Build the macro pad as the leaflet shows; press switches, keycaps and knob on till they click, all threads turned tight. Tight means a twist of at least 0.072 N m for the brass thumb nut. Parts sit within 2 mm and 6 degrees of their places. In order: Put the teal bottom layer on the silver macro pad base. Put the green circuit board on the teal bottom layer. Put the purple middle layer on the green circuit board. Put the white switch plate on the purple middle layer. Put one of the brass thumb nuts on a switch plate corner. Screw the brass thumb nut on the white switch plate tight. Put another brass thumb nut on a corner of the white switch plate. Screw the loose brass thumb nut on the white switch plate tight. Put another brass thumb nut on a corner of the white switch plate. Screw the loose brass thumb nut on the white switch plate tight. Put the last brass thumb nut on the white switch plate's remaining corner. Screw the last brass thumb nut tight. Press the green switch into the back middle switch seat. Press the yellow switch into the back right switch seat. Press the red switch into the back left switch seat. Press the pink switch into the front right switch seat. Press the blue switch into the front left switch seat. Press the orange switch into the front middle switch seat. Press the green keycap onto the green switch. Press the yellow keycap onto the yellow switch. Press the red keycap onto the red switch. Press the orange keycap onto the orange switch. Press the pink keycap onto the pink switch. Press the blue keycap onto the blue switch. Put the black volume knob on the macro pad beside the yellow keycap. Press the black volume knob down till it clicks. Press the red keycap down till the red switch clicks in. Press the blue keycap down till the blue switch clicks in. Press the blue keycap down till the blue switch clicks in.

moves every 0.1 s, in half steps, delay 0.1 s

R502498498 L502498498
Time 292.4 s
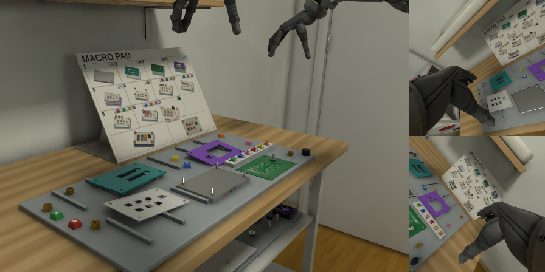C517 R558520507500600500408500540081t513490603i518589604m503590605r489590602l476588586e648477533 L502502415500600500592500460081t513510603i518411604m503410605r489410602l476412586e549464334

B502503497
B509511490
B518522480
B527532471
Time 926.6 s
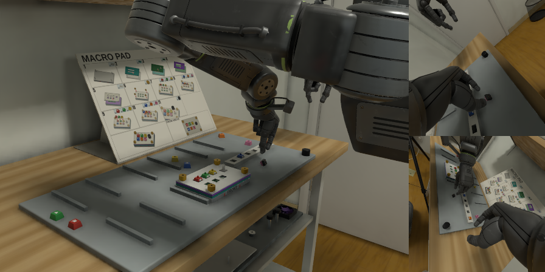C517 R579549502499600500401499489012t513522604i513557606m505536562r491534555l482533550e673515487 L540573468498600498450497413011t512477605i513444606m505464562r492466555l482467550e483499398

L484510511466498432500
R500500498 L489514504473500442500
L494516501481500460500
L498516500489500475500
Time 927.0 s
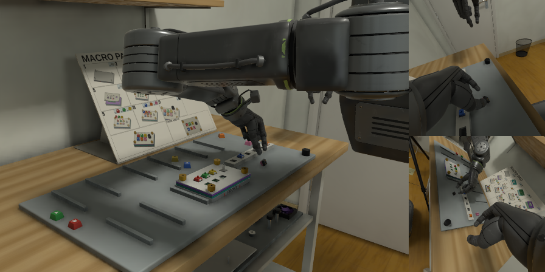C517 R580550503500600500401500490012t513522604i513557606m505536562r491534555l482533550e674515485 L538575471537590478451499413011t512477605i513444606m505464562r492466555l482467550e481517394

L498512500494500489500
hold
hold
L501500496
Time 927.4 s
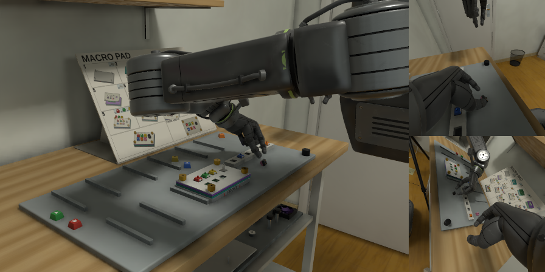C517 R581550503500600500401500490012t513522604i513557606m505536562r491534555l482533550e673515485 L538577471547584473451500413011t512477605i513444606m505464562r492466555l482467550e482524394

hold
hold
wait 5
L503506496500498500500
L503514494500494500500
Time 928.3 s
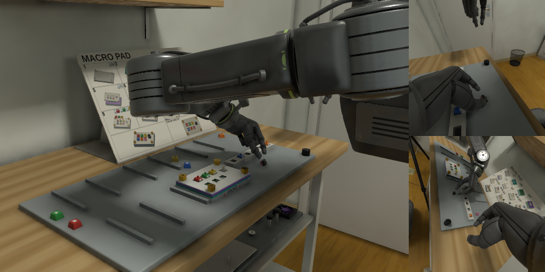C517 R581550503500600500401500490012t513522604i513557606m505536562r491534555l482533550e673515485 L538577471547584473451500413011t512477605i513444606m505464562r492466555l482467550e482524394

L504522493
L501524494
L501522496
L501516496
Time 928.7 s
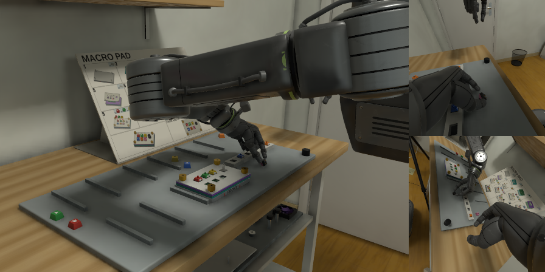C517 R581550503500600500401500490012t513522604i513557606m505536562r491534555l482533550e673515485 L538580470548584474453500412011t512477605i513444606m505464562r492466555l482467550e482525393

hold
L500502498
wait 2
Lt500497500i500505500
Lt500494500i501507500
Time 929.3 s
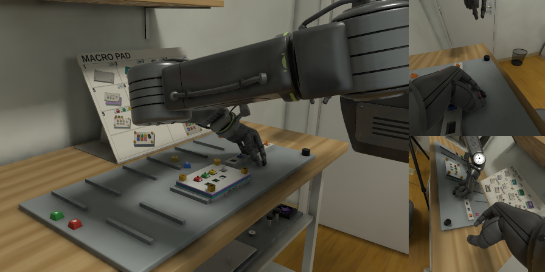C517 R581550503500600500401500490012t513522604i513557606m505536562r491534555l482533550e673515485 L538582470548584474453500412011t513477605i513444606m505464562r492466555l482467550e483527393

Li501508500
Lt500494500i501510499
Lt500494500i501509499
Lt500496499i501506498
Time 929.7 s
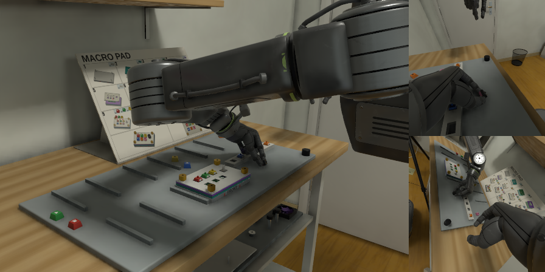C517 R581550503500600500401500490012t513522604i513557606m505536562r491534555l482533550e673515485 L538582470548584474453500412003t513473605i513450607m505464562r492466555l482467550e483527393

Lt500494498i501508497m500500498r500500498l500500498
Lm500500497
Lr500500497
Li501506498m500500497l500500498
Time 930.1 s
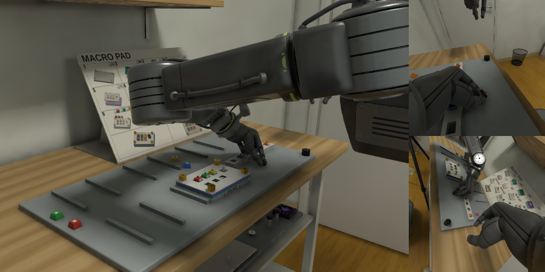C517 R581550503500600500401500490012t513522604i513557606m505536562r491534555l482533550e673515485 L538582470548584474453500412003t513473605i513452606m505464560r492467553l482467548e483527394

hold
Lm500500498r500499498l500499498
hold
L503498496
L503492496e498490502
L503480496e496482501
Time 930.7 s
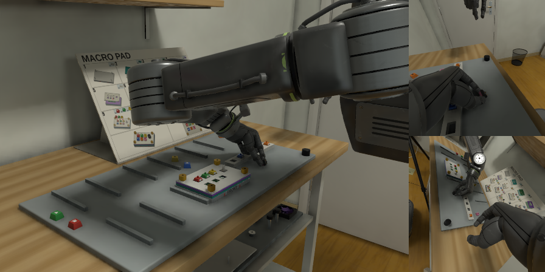C517 R581550503500600500401500490012t513522604i513557606m505536562r491534555l482533550e673515485 L538582470548584474453500412003t513473605i513451606m505463557r492466551l482466546e483527394

L500462498502498500500i501506498
L502452502510500510500
L502454509523502527500
L505468517536504546500
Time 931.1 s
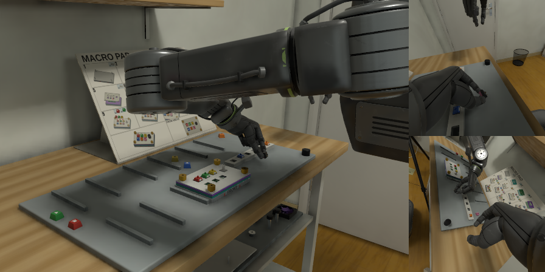C517 R581550503500600500401500490012t513522604i513557606m505536562r491534555l482533550e673515485 L538576471545586477453501412003t513473605i513451606m505463557r492466551l482466546e482523393

L506482522543504559500e504392529
Re496508501 L506490524547506564500e519392536
L506494522546508566500e521428537
L508498522546510566500e514482523
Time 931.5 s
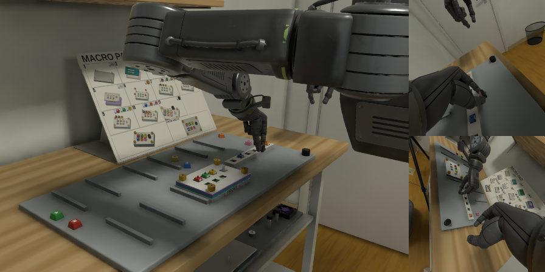C517 R581550503500600500401500489012t513522604i513557606m505536562r491534555l482533550e673515485 L538574475513599499450506414003t513473605i513451606m505463557r492466551l482466546e482507397

L507498526548508567500e514524523
L505498527548506568500
L504500529547504570500t500494498
L504500529547504570500
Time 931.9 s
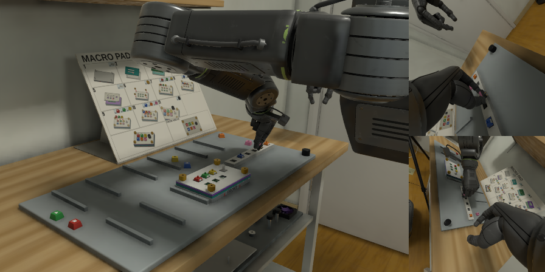C517 R581550503500600500401500490012t513522604i513557606m505536562r491534555l482533550e673516486 L538574481475593526442507419003t513473605i513451606m505463557r492466551l482466546e484506401

L506502530547504572500
L505506527542504567500
L504510523537502560500e540552534
L501516516528502546500e531560518
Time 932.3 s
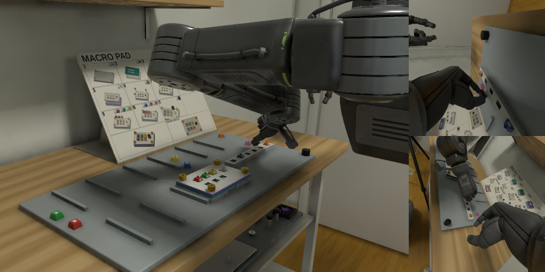C517 R581550503500600500401500490012t513522604i513557606m505536562r491534555l482533550e673517486 L538574487443566548438504422003t512473605i513452606m505463557r492466551l482466546e490514407

L500524508519500530500e522564504
L500526502e513550498
hold
hold
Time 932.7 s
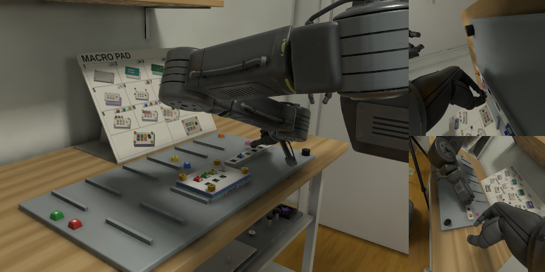C517 R581550503500600500401500490012t513522604i513557606m505536562r491534555l482533550e673516486 L537577489433551555437501422003t512473605i513452606m505463557r492466551l482466546e494524409

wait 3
L501500496
L501502496e503514496
L500504498e502522492
L500506498e502528490
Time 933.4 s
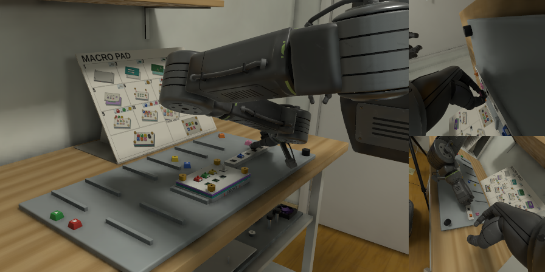C517 R581550503500600500401500490012t513522604i513557606m505536562r491534555l482533550e673516486 L538578489433550555437501422003t512473605i513452606m505463557r492466551l482466546e494525409

L498508498e504524493
L498508498e503518494
L498506498
L500506498
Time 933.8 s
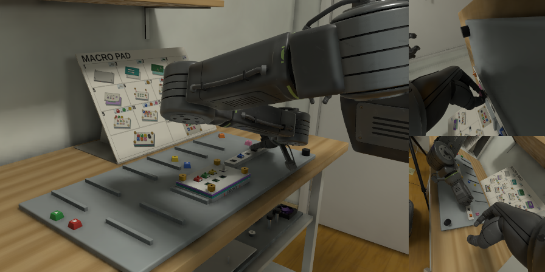C517 R581550503500600500401500490012t513522604i513557606m505536562r491534555l482533550e673516486 L537579489433550555437501422003t512472605i513451606m505463557r492466551l482466546e494529407

L501504496
hold
hold
L500500498
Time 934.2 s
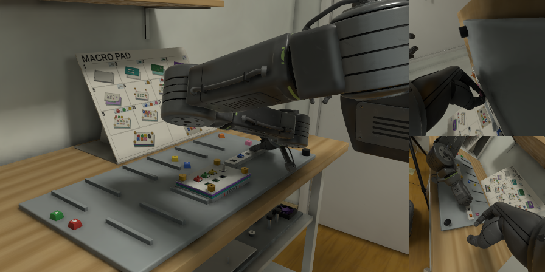C517 R581550503500600500401500490012t513522604i513557606m505536562r491534555l482533550e673516486 L538580489433550555437501422003t512472604i513451606m505463557r492466551l482466546e494530407

hold
hold
Lt502496499i501504499
Lt500499500i500501500
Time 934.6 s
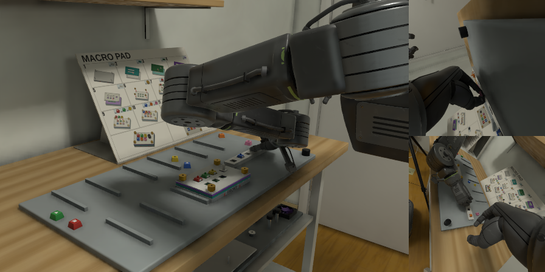C517 R581550503500600500401500490012t513522604i513557606m505536562r491534555l482533550e673516486 L538580489433550555437501422003t512472604i513451606m505463557r492466551l482466546e494530407

Lt500501500i500499500
Lt500501500i500499500
Lt500502500i500498500
Lt500503500i499497500
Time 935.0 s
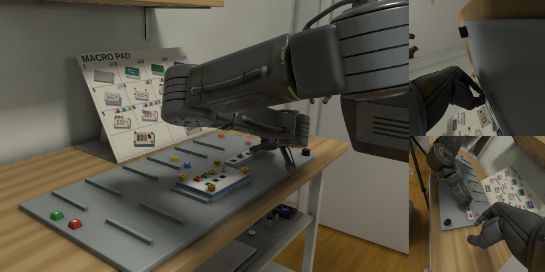C517 R581550503500600500401500490012t513522604i513557606m505536562r491534555l482533550e673516486 L538580489433550555437501422004t512473605i513450606m505463557r492466551l482466546e494530407

Lt500505500i499494500m500500501r500500501l500500501
Lt500503500i499495499m500500502r500500502
Lt501501500i500497499m500500504r500500503
Lm500501503r500500502l500500501
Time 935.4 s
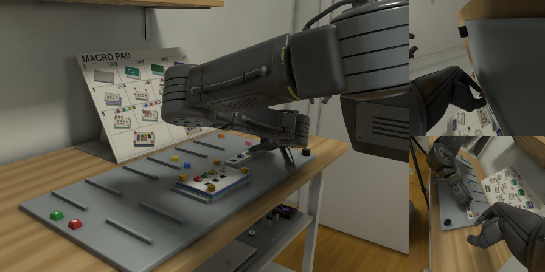C517 R581550503500600500401500490012t513522604i513557606m505536562r491534555l482533550e673516486 L537580489433550555437501422011t512478605i513445606m505464558r492466552l482466546e494530407

Lm500500502r500500502l500500501
Lt500499500m500500502l500500501
Lr500500502l500500501
L500492498i500501500l501501502
L500484498l501501502
L500470498
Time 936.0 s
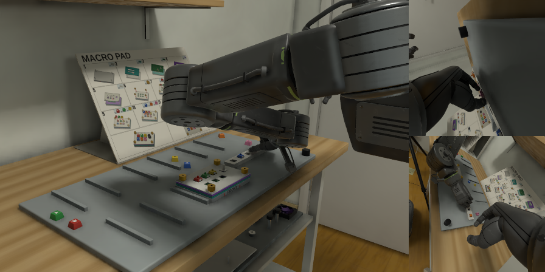C517 R581550503500600500401500490012t513522604i513557606m505536562r491534555l482533550e673516486 L538580489433550555437501422010t513477605i513444605m505464562r492466555l482466548e494530407

L501460496
L501458496
L500462498
L498476498
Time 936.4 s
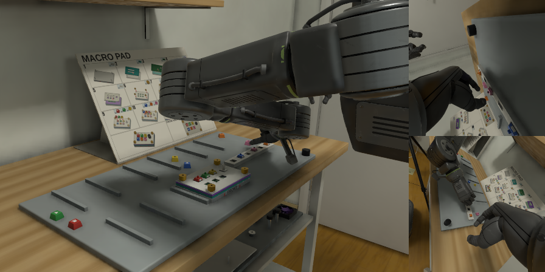C517 R581550503500600500401500490012t513522604i513557606m505536562r491534555l482533550e673516486 L538575489433550555437501422010t513476605i513445605m505464563r492466556l482467550e493527407

hold
hold
L500498498
hold
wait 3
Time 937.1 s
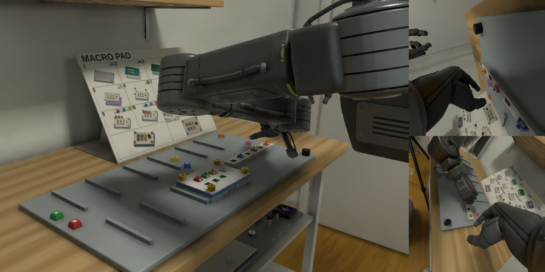C517 R581550503500600500401500490012t513522604i513557606m505536562r491534555l482533550e673516486 L538572489433550555437501422010t513476605i513445605m505464563r492466556l482467550e492526407

hold
Rt500499500i500502500
Rt500492501i500509501
Rt500481502i500521501
Rt500473500i500525500
Rt500475497i500522497
Ri500513497
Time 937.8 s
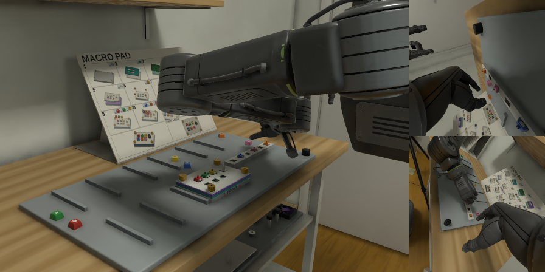C517 R581550503500600500401500490045t512501606i513580606m505536562r491534555l482533550e673516486 L538572489433550555437501422010t513476605i513445605m505464563r492466556l482467550e492526407

hold
hold
Rt500499500
R499500496t500506501i500497501 L500494498
R487506493500494500500t500511498i500492501 L497480493e496484501
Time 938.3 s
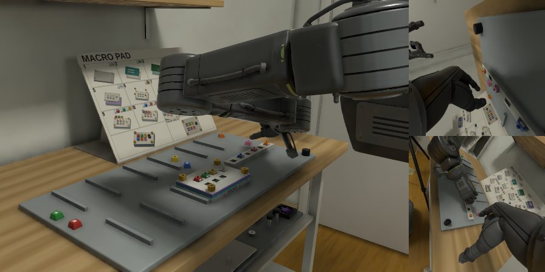C517 R581550503500600500401500490061t512490603i512589604m505536562r491534555l482533550e673516486 L538572489433550555437501422010t513476605i513445605m505464563r492466556l482467550e492526407

R474514489500486500500t500515493i500489497 L491464486498498498500e485468495
R449528482500474500500t500514487i500488492 L468456463494498489500
R427538476500462498500t500511489i500488487 L447458439490496478500
R408548470498452498500t501511493i500490490 L427466414487494471500
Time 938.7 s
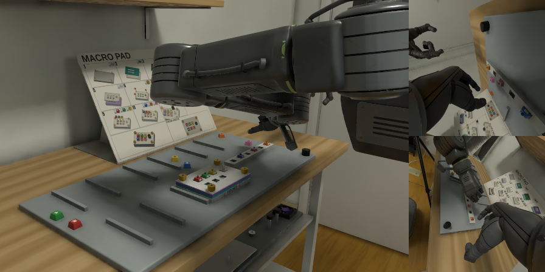C517 R575553501501600500402500480036t512507595i513574600m505536562r491534555l482533550e670514490 L535566486435554553438502422010t513476605i513445605m505464563r492466556l482467550e490521406

R397554465498446498500t502510497i501490494 L415470404486492467500e423458381
R391560464498444500500t501508499i501491498 L412474397485490464500
R389560464498444502500t501507500i501489500 L412476397483490464500
R393560465498444502500t501510500i502489500 L412478397481490464500
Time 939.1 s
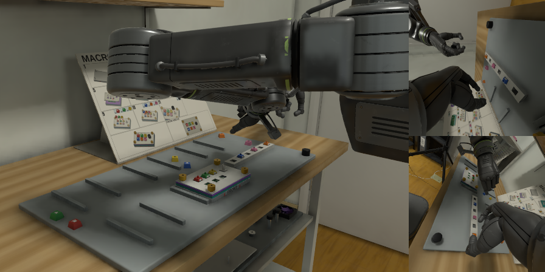C517 R558563496503600499413502450018t514518590i514562591m505536562r491534555l482533550e651506506 L521562470444570545442507419010t513476605i513445605m505464563r492466556l482467550e477515387

R397556465498448502500t500503499i500496498m500500499 L410478397480490466500
R412548471498454502500t499496500i500498500m500501500 L410478397480490466500
R430540474500464502500t500498500i500497500m500500501 L410478397480490466500e498432355
R454532483500476502500t500501500m500500501 L410478397480488466500e511428360
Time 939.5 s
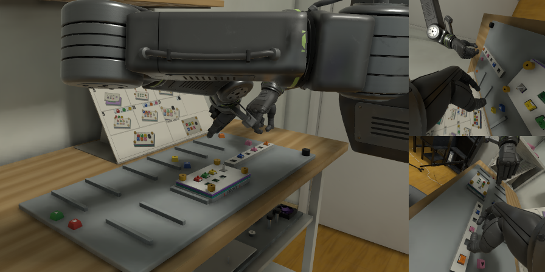C517 R541572491504600497432501427012t514521590i515555591m505537562r491534555l482533550e625504515 L506559452458584534448508415010t513476605i513445605m505464563r492466556l482467550e470507361

R474526489500486502500t501503500 L412476397480488466500
R489516494t501504500i500499500 L412478399480486466500
Rt500502499i500498499 L409476401478486467500
Rt501509497i502491496m500500498r500500498l500500499 L409478401478486467500
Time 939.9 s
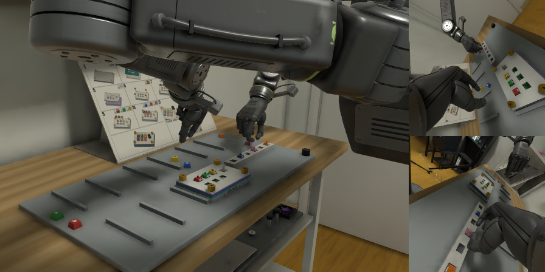C517 R536576489503600497439500421008t514524591i515552592m505536563r491534555l482533550e616506516 L491556434473594521456507411010t513476605i513445605m505464563r492466556l482467550e473496338

Rt500501500i500500501m500500499r500499500l500499500e496494501 L411478401478488467500
Rt500502500i500499500l500500499 L415480402478488467500
Rt500498502i499505502m500500501r500500501l500500501 L422482409479490471500
L439494427482492476500
